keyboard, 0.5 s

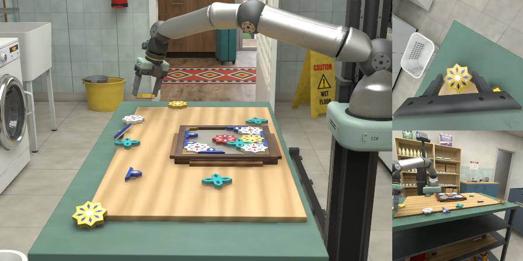R -182 464 1862, -29 96 7, 80 20 57, 72. Camera 529, 0 31 95, 100 1 0

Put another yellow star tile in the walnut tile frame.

> d41 r17 s95 i4 q1 x10
